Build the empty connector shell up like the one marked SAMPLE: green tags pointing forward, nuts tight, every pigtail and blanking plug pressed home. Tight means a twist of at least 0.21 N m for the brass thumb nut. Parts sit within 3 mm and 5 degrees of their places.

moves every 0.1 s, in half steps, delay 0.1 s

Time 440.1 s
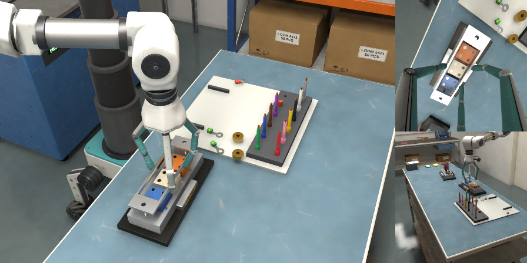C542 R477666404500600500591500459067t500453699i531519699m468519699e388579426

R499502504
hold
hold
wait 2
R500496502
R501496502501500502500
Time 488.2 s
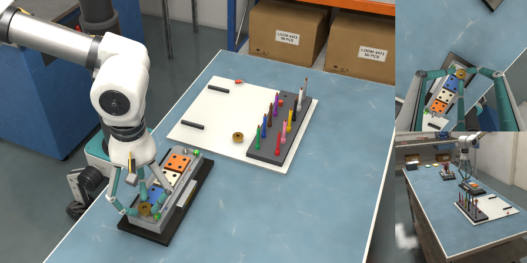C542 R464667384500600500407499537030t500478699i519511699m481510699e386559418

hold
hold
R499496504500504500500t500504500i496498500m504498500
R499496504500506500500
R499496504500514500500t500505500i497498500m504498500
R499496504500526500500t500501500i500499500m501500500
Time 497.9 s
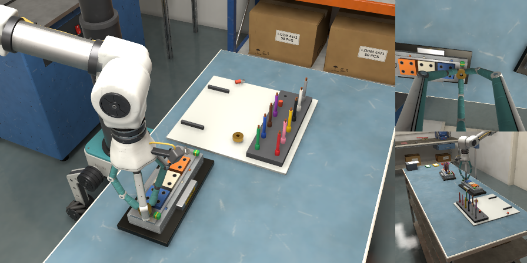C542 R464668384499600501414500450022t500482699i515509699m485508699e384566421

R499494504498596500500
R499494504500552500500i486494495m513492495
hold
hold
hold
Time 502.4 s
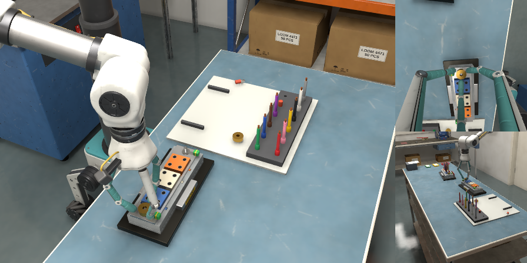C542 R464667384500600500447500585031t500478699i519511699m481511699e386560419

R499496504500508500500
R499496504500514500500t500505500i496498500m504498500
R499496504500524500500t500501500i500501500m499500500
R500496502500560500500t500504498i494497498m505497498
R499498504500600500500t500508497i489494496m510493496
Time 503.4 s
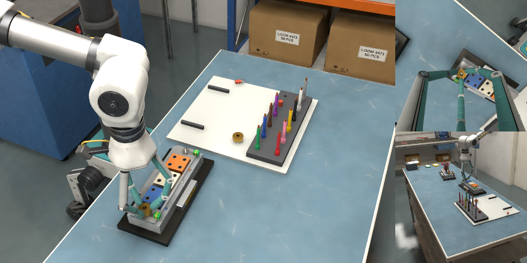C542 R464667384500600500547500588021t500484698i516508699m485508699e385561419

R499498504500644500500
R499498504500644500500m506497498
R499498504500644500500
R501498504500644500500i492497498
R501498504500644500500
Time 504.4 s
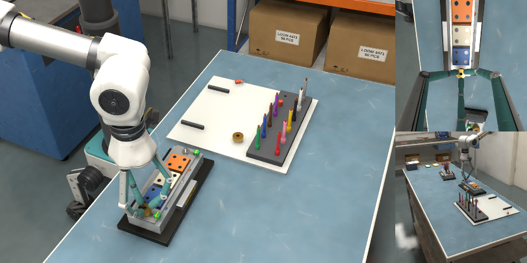C542 R464667384500600500542500409015t500487698i512506698m488507698e385564420

R499502504498644500500t500507498i491496497m509495497
R499502504498644500500t500508497i489495496m510494496e501508502
R500502502500644500500
R500502502500642500500
R500502502500644500500
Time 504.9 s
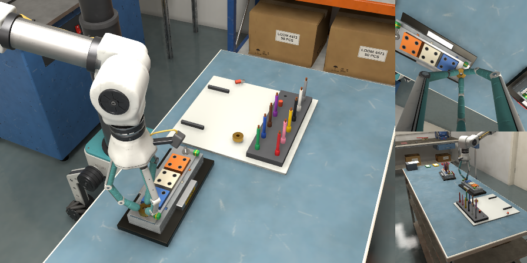C542 R464667384500600500450500413014t500487698i512506698m488507698e384565420

R500502502500644500500
R500502502500636500500e501508502
R500502502500596500500
R500502502500552500500
hold
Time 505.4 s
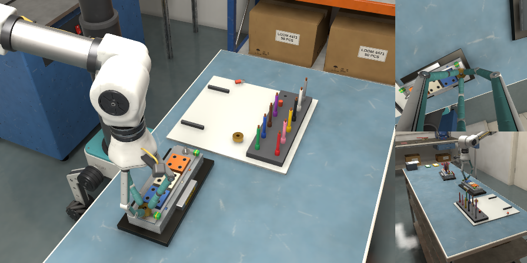C542 R464667384500600500401500487014t500487698i512507698m488507698e384566421

hold
hold
R500500502498482500500t500507498m510494497
R500498502498460500500t500504499i494497498m506496498
R501494502500422498500t500496500i501501500m499500500
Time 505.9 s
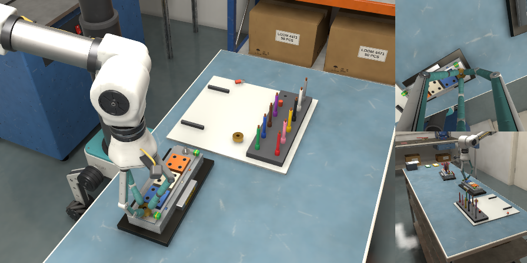C542 R464667384500600500401500483014t500487698i512507698m487507698e384566421

R501492502500390498500t500492501i507504501m494504501
R500492500500368498500t500491502i508504502m494505502
R500494502500360500500
R498496501500358500500e505490497
R499496504500358500500
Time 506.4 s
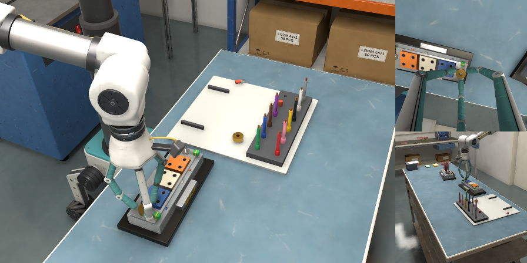C542 R464666384500600500453500412031t500478700i519511700m481511700e384565420

R500496502500358500500
R499496504500358500500
R499498504500358500500
R500496502500358500500
R500496502500358500500
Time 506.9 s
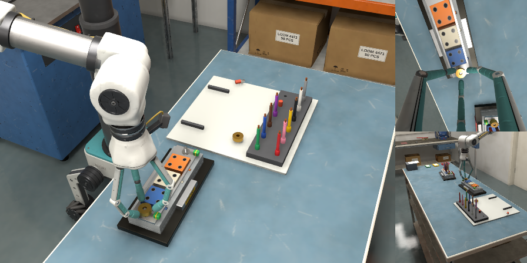C542 R464666384500600500553500415031t500478700i519511700m481511700e384563420

R500496502500358500500e505490497
R499498504500358500500
R499496504500360500500
R499496504500358500500
R499496504500358500500
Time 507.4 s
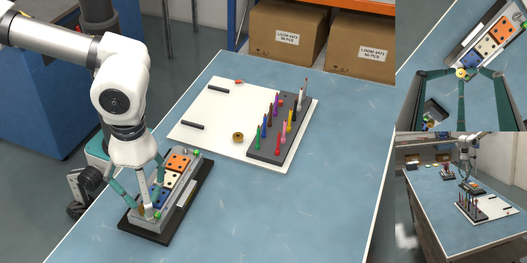C542 R464666384500600500600500502031t500478700i519511700m481511700e385562419

R500498502500358500500
R500498502500358500500
R500496502500358500500
R499496504500358500500e505492497
R499496504500358500500
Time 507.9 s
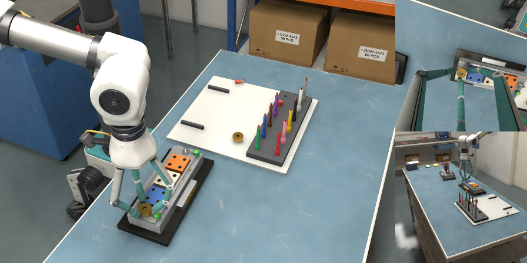C542 R464666384500600500548500588031t500478700i519511700m481511700e385561419

R499496504500358500500
R500496502500358500500
R498498501500366500500
R497502503500406500500
R499504504500450500500
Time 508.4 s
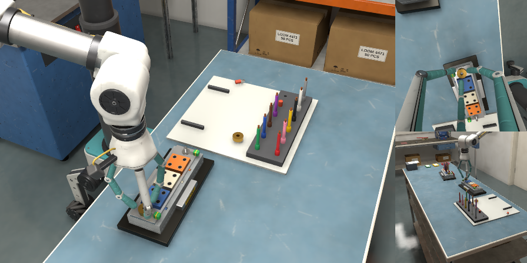C542 R464666384500600500454500589031t500478700i519511700m481511700e385560419

R499504504
hold
hold
hold
R499498504498504500500t500503500i497498500m503498500
R499498504498508500500t500505500i495497500m505497500
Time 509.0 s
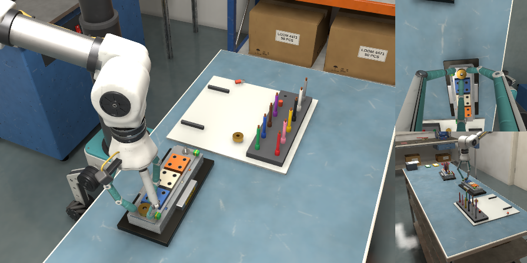C542 R464667384500600500448500585031t500478700i519511700m481511700e386560419

R499498504500514500500t500505500i495497500m505497500
R500496502500526500500t500505500i499500500m501499500
R500496502500560500500t500501500i497499499m502498499
R500498502500600500500t500504498i492496497m508495497e504502501
R499498504500628500500t500508497i486492495m513492495
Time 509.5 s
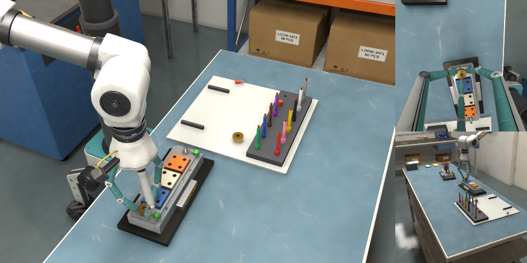C542 R464667384500600500469500595023t500483700i517509700m484509700e386561419

R499498504498640500500t500511496i483492494m515491494
R499498504498642500500t500508497i486494495m511493496
R499500504500644500500t500504499i490496497m506496498
R500502502500644500500t500504499i491496497m508496498
R500502502500644500500t500505499i489495497m509496497e506508501
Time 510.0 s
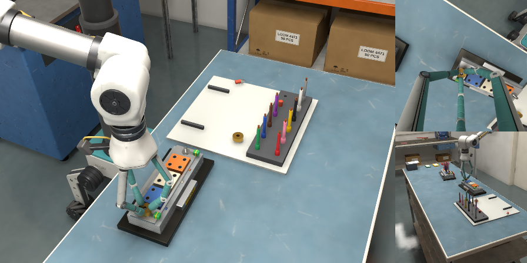C542 R464667384500600500556500583014t500487698i514506698m488506698e385561419

R499502504500644500500t500507498i488495496m510495496
R499502504500644500500i486494496m511494496
R499502504500644500500
R501502504500642500500
R501502504500642500500e501506502
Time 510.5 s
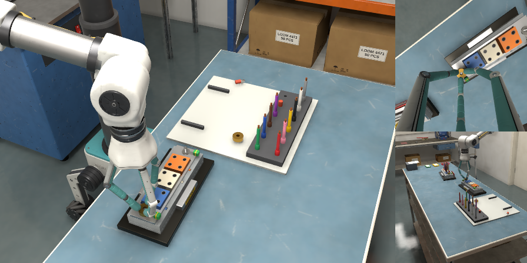C542 R464667384499600500600501491014t500487698i514506699m488506698e385563420

R501502504500644500500
R501502502498644500500
R501502502498644500500
R501502502498644500500
R501502502500644500500
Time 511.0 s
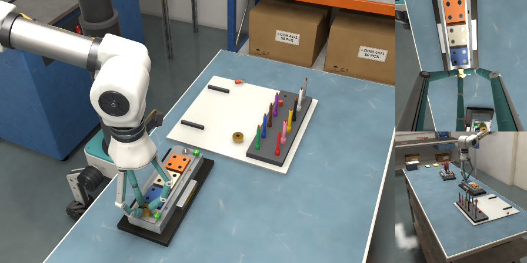C542 R464667384500600500531500405014t500487698i513506699m488505698e385564420

R501502502500644500500e501506502
R501502502500642500500
R501502502498642500500
R501502502498644500500
R501502502498644500500
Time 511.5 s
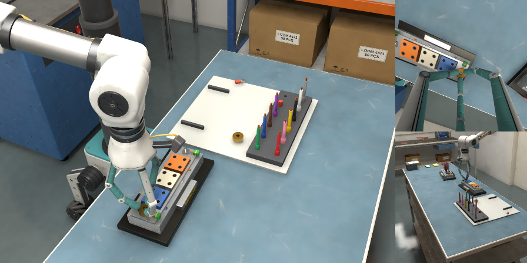C542 R464667384500600501441501419014t500487698i512506699m487505698e385565420

R502502500498636500500
R502502500500596500500
R502502500500552500500
hold
hold
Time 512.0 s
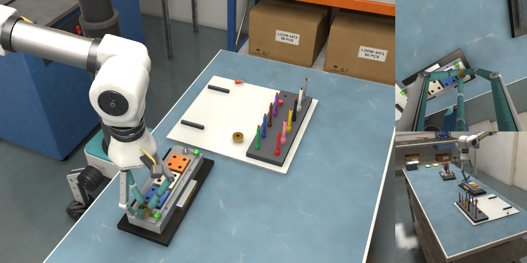C542 R464667384500600501401500490014t500487698i512507699m487505698e384567421

hold
R500498500498494500500i488494496
R500496500498490500500t500503499i493496497m508497497
R500500500t500496500i501501499m500502499
R500502500t500491502i506504501m495505501
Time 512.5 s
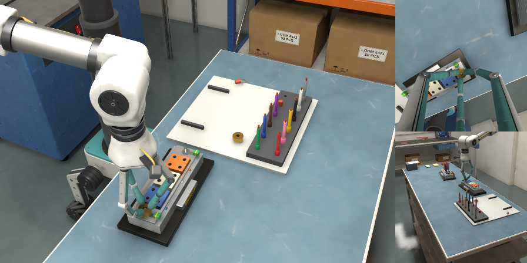C542 R464667384500600500401500489014t500487698i512507699m486505698e384567421

R500506502t500490502i508504501m494506501
R500510502t500491502i506503501m494506502
Rt500498500m496504501
Rt500501500m500501500
Rm501499500
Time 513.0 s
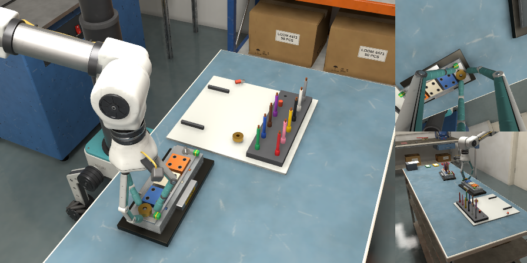C542 R464669384500600500401500488033t500477700i519511699m480512700e384568421

hold
Rm501499500
hold
hold
R499498504
Rt500502499
R497498503
hold
Rt500501500
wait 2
Rt500505500i496498500m505497500
hold
Rt500505500i496498500m505497500
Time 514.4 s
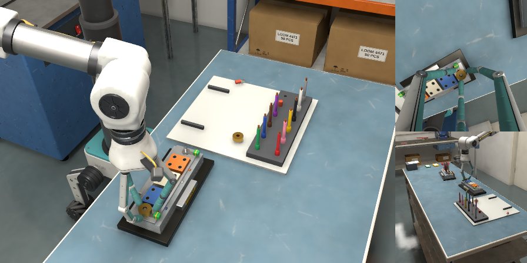C542 R464669384500600500401500487029t500479699i518511699m482510700e384568421

R500498502t500499500i496498500m500500499
Rt500502500i499499500m503498499
Rt500513496i486492495m517490494
Rt500524491i472484487m530483487
Rt500530487i463479480m538478480
R500496502500496500500
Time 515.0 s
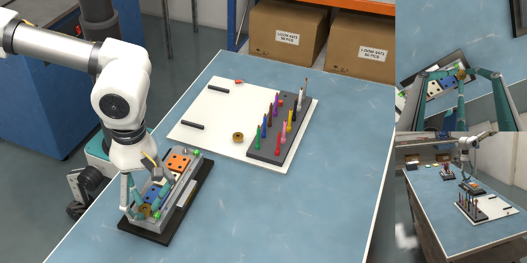C542 R464669384500600500401500487020t500484699i514509699m485508699e384568421

R498496501500486500500i464478481e505494497
R498496501500478500500m538480481
R498496501500474500500t500524491i468480484m534483484
R498496501500474500500t500526489i467478482m537483482
R498496501500474500500t500527489i466476481m539482481
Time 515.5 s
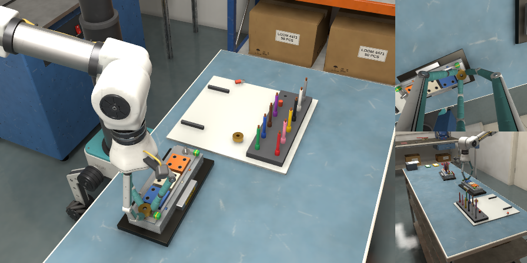C542 R464669384500600500404500474020t500485698i513510699m485507699e384567421

R498496501500474500500
R498496501500472500500m540483481
R498496501500472500500
R498496501498472500500
R498496501498474500500
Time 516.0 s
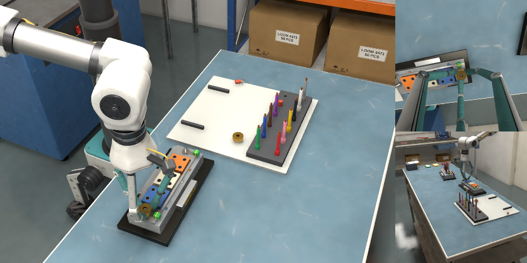C542 R464669384500600500410500457020t500484698i514509699m485507699e385567421

R498496501500474500500
R498496500500474500500
R500496500500474500500
R500496500500472498500i466476481m540484481
R500496500500472498500
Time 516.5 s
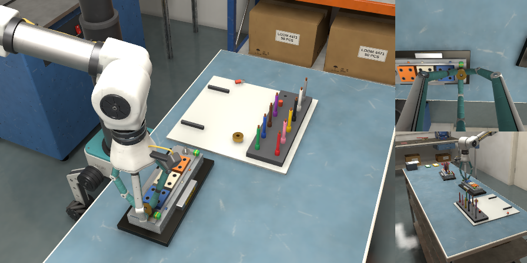C542 R464669384500600500420500440020t500484698i514509699m485507699e385567421

R498496500500472500500
R500496500498474500500
R500496500498474500500
R500496500500474500500
R500496500500472500500
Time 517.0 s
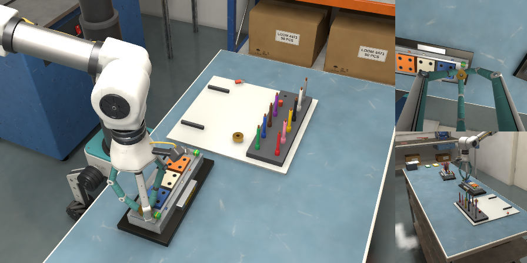C542 R464669384500600500433500426020t500484698i514508699m486508699e384566421

R500496500500472500500
R500496500500478498500
R500496500500486498500
hold
hold
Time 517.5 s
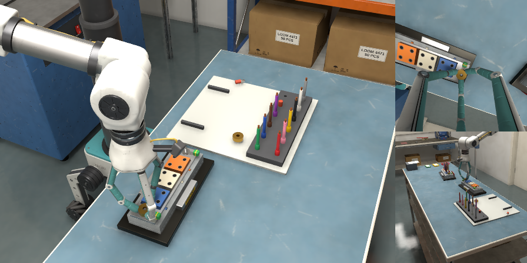C542 R464669384500600501446501416020t500484698i515508699m486508699e385566421

R500496500498500500500
hold
hold
hold
R500498502500500500500
hold
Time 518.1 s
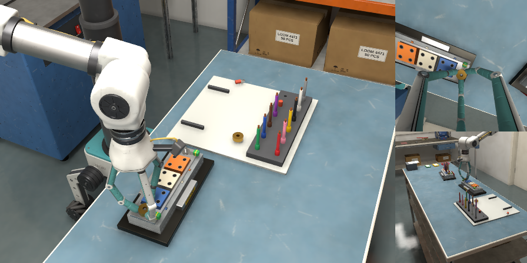C542 R464669384500600500446500416020t500484698i515508699m486508699e384566421

hold
Ri464478480m539484481
Rt500517494i477486490m524490490
R500496500t500503499i496498499m504498499
R500494500t500499500i501500500m499500500
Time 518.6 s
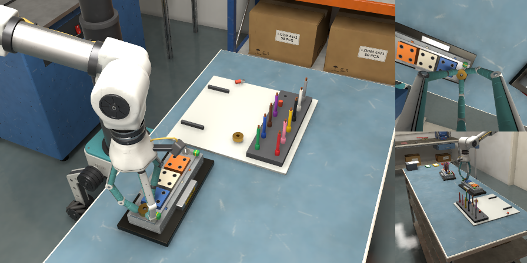C542 R464669384500600500446500416020t500484698i516508699m486509699e384566421

R502488500t500499500i501501500m499500500
R502484500500508500500t500499500i501501500m499501500
R501484502500522498500i501501500m499501500
R500488502500544500500
R497492503500572500500
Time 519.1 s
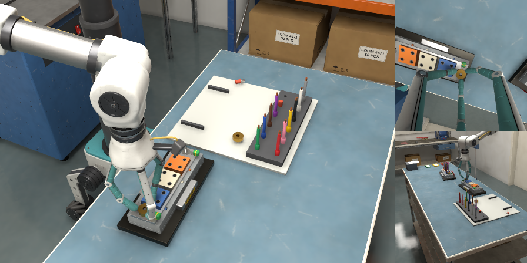C542 R464667384500600500440500420027t500481699i518509699m483510700e384566421

R499492504500594500500m499501500
R499494504500604500500t500499500i501501500m498501500
R499496504500594500500t500498501
R499504504500562500500
R499506504
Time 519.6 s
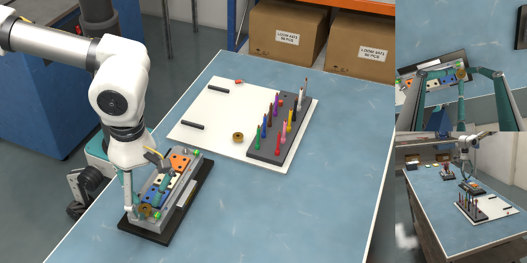C542 R464666384500600501404500473030t500479699i519510699m481511700e384567421

hold
hold
hold
R500498502498494500500t500502500i499500500m502499500
R500498502498490500500t500505500i496498500m505497500
R500498502500484500500t500505500
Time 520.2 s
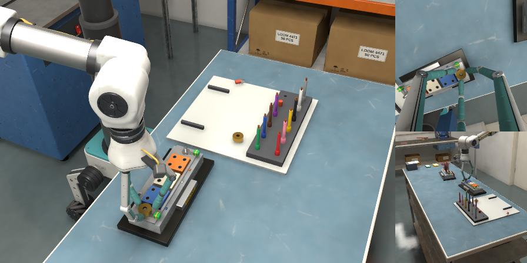C542 R464668384500600500402501479029t500479700i519510699m482511700e384568421

R499496504500480500500t500501500i496498500m501500500
R500496502500460500500i496498500m500500499
R500496502500434500500t500505499i496498499m506497498e505492497
R500496502500406500500t500510497i492494497m512494496
R499496504500390500500i492493496m513494496
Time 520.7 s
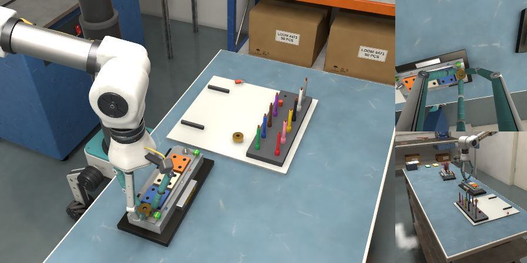C542 R464668384500600500410500457024t500482700i514510700m483509700e384567421

R499496504498380500500
R499498504498378500500i493492497
R500498502500376500500
R500498502500376500500
R500498502500376500500e505492497
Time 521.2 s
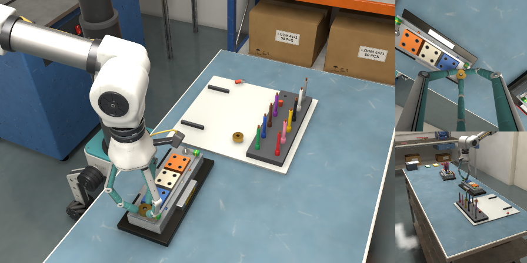C542 R464668384500600500473500404022t500483699i514509699m484509699e384566421

R500498502500376500500
R500496502500376500500t500511497i491491496m513493496
R500498502500382500500t500509497i493493497m510495497
R500498502500416500500i492492497m511494497
Rt500511497i490492496m512494496
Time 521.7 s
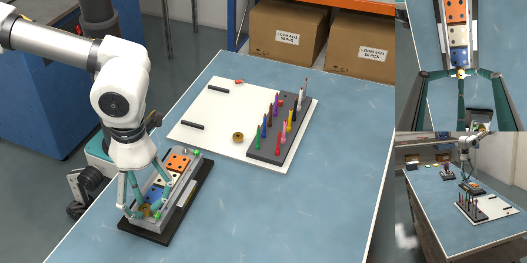C542 R464668384500600500565500424022t500483699i514508699m485509699e385564420

R500498502500486500500t500512496i489491495m513493495
Rt500513496i488491495m514492495
Rt500512496
Rt500509498i491493497m510494497
Rt500503499i497498499m503498499
Rt500499500i501500500m499500500
Rt500499500i501501500m499501500
Rt500499500i501501500m499501500
